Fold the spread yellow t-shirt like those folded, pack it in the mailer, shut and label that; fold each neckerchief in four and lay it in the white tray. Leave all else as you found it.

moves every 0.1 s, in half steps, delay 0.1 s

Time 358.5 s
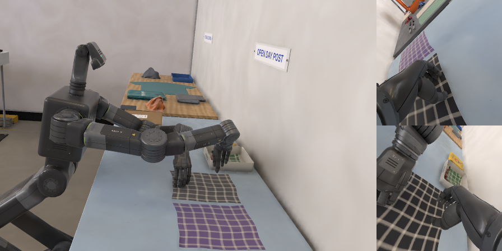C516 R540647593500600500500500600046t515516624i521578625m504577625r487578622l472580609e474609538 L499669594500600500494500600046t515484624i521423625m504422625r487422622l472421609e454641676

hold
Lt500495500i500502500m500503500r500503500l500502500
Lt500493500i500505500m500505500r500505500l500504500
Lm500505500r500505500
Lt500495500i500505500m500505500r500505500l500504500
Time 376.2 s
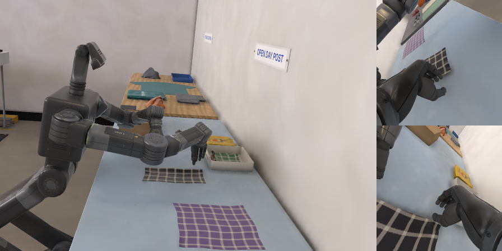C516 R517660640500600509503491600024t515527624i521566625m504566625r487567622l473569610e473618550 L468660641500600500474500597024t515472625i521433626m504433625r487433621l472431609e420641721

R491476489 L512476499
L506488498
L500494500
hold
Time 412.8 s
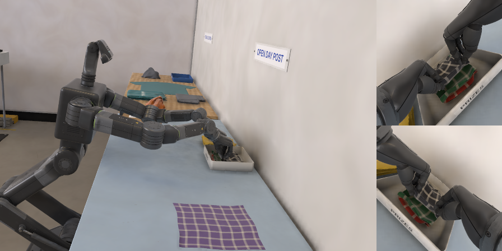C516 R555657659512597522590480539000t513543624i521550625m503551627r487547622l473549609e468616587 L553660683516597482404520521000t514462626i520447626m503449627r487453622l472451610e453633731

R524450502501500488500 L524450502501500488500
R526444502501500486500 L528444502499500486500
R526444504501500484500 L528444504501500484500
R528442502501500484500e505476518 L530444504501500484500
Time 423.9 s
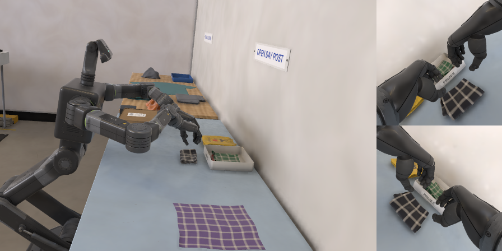C516 R512642655521595522588472539026t515526625i521567625m504567625r487568622l473570609e458611559 L511641678529594482408532521026t515474624i521432625m504433625r488432622l472430609e441604764

R524532526500500506500 L518534523499500510500
R528540528500500506500 L522542528499500512500
R526546526499500508500 L524548526499498512500
R525548520501502508500 L523550520499498512500
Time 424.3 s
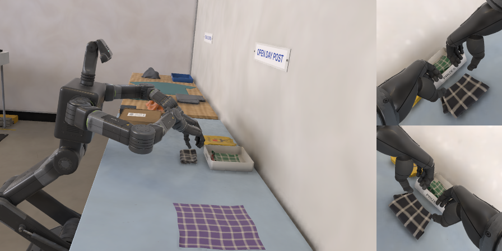C516 R517650660517596522589476539026t515526625i521567625m504567625r487568622l473570609e460614564 L515648683522596481406526521026t515474624i521432625m504433625r488432622l472430609e440606765

R521550514501502510500 L519550510501500512500e509510489
R517554507499500512500 L518550505501500514500
R514554503499500512500 L514552501499500514500
R512554501499500514500e505514518 L510554501499500516500
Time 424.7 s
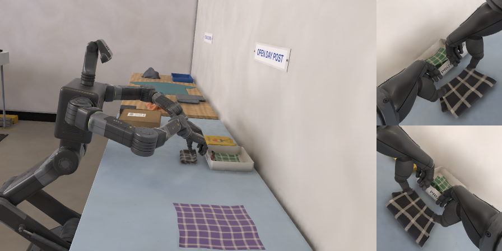C516 R521660663509597521591483539026t515526625i521567625m504567625r487568622l473570609e462618570 L519659685513597481403517520026t515474624i521432625m504433625r488432622l472430609e442609763

R508544501499500512500e505510514 L504546500499500512500
R502528500499500508500e503506510 L502530500499500508500
R498516498 L498516500
hold
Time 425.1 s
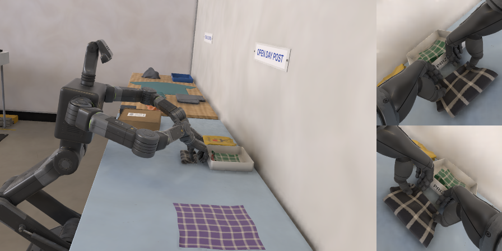C516 R522668663502598521592490538026t515526624i521567625m504567625r487568622l473570609e463620572 L520668685505598480403509520026t515473624i521432625m504433625r488432622l472430609e443612761

hold
Lt500500501
R498504500 L500498500
Lt500501501
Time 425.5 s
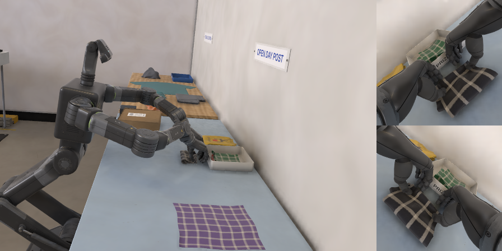C516 R522668663502598521592490538026t516526624i521567625m504567625r487568622l473570609e463620572 L520668685505598480403509520026t515473624i521432625m504433625r488432622l472430609e444612761

Lt500501500
L500500500
hold
Rt499500500
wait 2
Rt499505500i500495500m500496500r500494500l500495500 Lt500495500i500505500m500504501r500505500l500505500
hold
Ri500495500m500496500r500494500l500495500 Lt500495500i500506500m500505500r500505500l501506500
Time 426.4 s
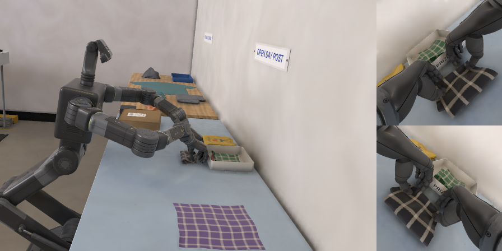C516 R522668663502598521592490538020t515529624i521564625m504565625r487564622l473567609e463620573 L520668685505598480403509520022t515472625i521435626m504435626r488435622l472433609e444612761

Rt500504500i500495500m500496500r501494500l500495500 Lt500495500i500506500m500506500r500505500l501506500
Ri500495500m500496500r500494500l500495500 Lt500495500i500506500m500506500r500505500l500506500
Rt499504500i500495500m500496500r500494500l500495500 Lt500495500i500506500m500506500r500505500l500506500
Rt499503500i500495500m500496500r500494500l500495500 Lt500495500i500506500m500506500r500505500l500506500
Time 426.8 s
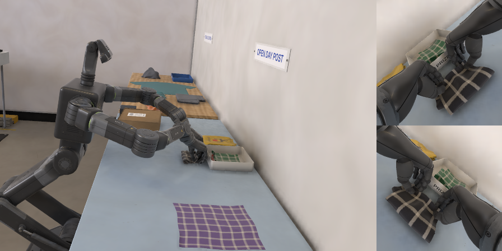C516 R522668663502598521592490538010t516534624i521558626m504560625r487557622l472561609e463621573 L520668685505598480403509520009t515466625i521442626m504442626r488441622l472441609e444612761

Rt499503500i500494500m500496500r500494500l500495500 Lt499494500i500506500m500506500r500505500l500506500
Rt499503500i500494499m500496500r500494499l500495500 Lt499494499i500507499m500507499r500505500l500506500
Rt499503500i500494499m500496500r500495499l500495500 Lt499493499i500507498m501508498r500506500l500506500
Rt499504500i500495499m500495500l500495500 Lt499492499r500506500
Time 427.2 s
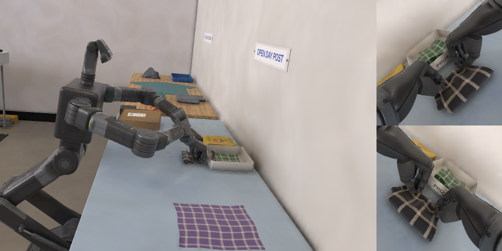C516 R522668663502598521592490538001t516538624i521552626m504555625r487549622l472554609e463621573 L520668685505598480403509520000t516462625i521448626m503447627r487447622l472448610e444612761

Rt499505500i500495499m500495500l500495500 Lt499493498i500504499m501503498
Rm500494500 Lt500488496i499507498m500504498
Rt499501499m500494499 Lt500485495i499509497m500505498
Rt500508497i499494498m500497498 Lt500486495
